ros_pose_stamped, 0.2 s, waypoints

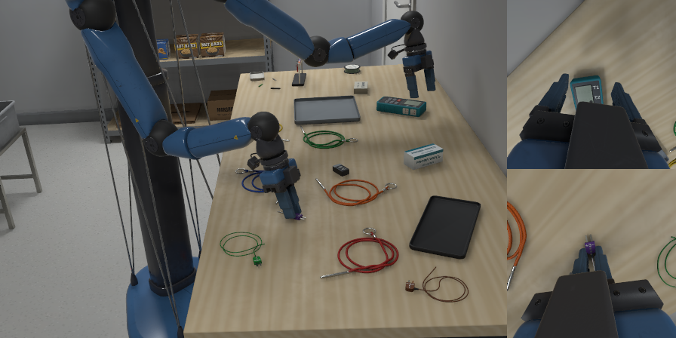R 590 -46 16, 30 6 -95, 20 -98 0, 15. L 464 701 86, 25 -2 -97, -7 -100 0, 78. Base. Camera 1501 -929 773, -68 58 -45, 67 74 -8
right_pose: {position: {x: 0.5897, y: -0.0458, z: 0.0158}, orientation: {x: -0.983, y: -0.099, z: -0.153, w: 0.017}}
right_gripper: {position: 0.0154}
left_pose: {position: {x: 0.4643, y: 0.7013, z: 0.0858}, orientation: {x: 0.991, y: -0.035, z: 0.126, w: 0.004}}
left_gripper: {position: 0.0782}
base: {forward: 0.0000, left: 0.0000, turn_left: 0.000}

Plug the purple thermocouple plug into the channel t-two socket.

right_pose: {position: {x: 0.5894, y: -0.0458, z: 0.0157}, orientation: {x: -0.983, y: -0.099, z: -0.154, w: 0.018}}
right_gripper: {position: 0.0000}
left_pose: {position: {x: 0.4482, y: 0.7073, z: 0.0904}, orientation: {x: 0.989, y: 0.069, z: 0.128, w: -0.006}}
left_gripper: {position: 0.0938}
base: {forward: 0.0000, left: 0.0001, turn_left: 0.000}
